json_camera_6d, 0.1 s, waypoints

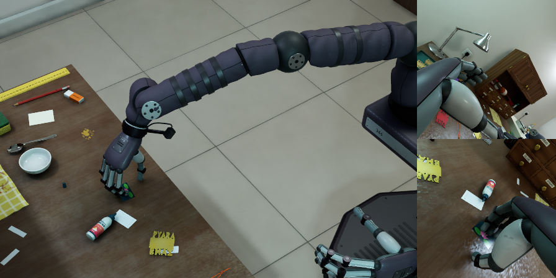R -197 115 1783, 6 67 74, -66 59 -47, 42, tips 15 14 140, 21 70 141, 4 70 141, -12 71 136, -27 74 121. L 256 177 1332, -77 -49 40, 63 -50 60, 114, tips 15 24 137, 21 -109 141, 4 -109 141, -13 -110 136, -28 -111 118. Camera 2117, -1 -70 -71
{"right": {"position": [-0.197, 0.115, 1.783], "rotation": [0.750, 0.456, -0.479, -0.659, 0.585, -0.473], "gripper": 0.042, "thumb": [0.015, 0.014, 0.140], "index": [0.021, 0.070, 0.141], "middle": [0.004, 0.070, 0.141], "ring": [-0.012, 0.071, 0.136], "little": [-0.027, 0.074, 0.121]}, "left": {"position": [0.256, 0.177, 1.332], "rotation": [0.099, -0.715, -0.692, 0.626, -0.496, 0.602], "gripper": 0.114, "thumb": [0.015, 0.024, 0.137], "index": [0.021, -0.109, 0.141], "middle": [0.004, -0.109, 0.141], "ring": [-0.013, -0.110, 0.136], "little": [-0.028, -0.111, 0.118]}}

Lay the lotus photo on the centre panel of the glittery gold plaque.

{"right": {"position": [-0.195, 0.118, 1.784], "rotation": [0.695, 0.491, -0.525, -0.714, 0.554, -0.427], "gripper": 0.041, "thumb": [0.015, 0.014, 0.140], "index": [0.021, 0.070, 0.141], "middle": [0.004, 0.070, 0.141], "ring": [-0.012, 0.071, 0.136], "little": [-0.027, 0.074, 0.121]}, "left": {"position": [0.256, 0.177, 1.332], "rotation": [0.100, -0.716, -0.691, 0.625, -0.495, 0.603], "gripper": 0.114, "thumb": [0.015, 0.024, 0.137], "index": [0.021, -0.109, 0.141], "middle": [0.004, -0.109, 0.141], "ring": [-0.013, -0.110, 0.136], "little": [-0.028, -0.111, 0.118]}}
